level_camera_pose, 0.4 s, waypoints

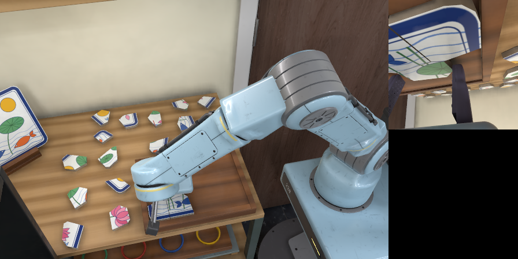R -90 755 512, -6 89 45, -99 0 -14, 65. Base. Camera 1648, 0 73 69, 100 1 0
R477689378494589545401500486065 B500500500

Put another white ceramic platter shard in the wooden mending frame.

R476686379494589545401500486050 B500501500
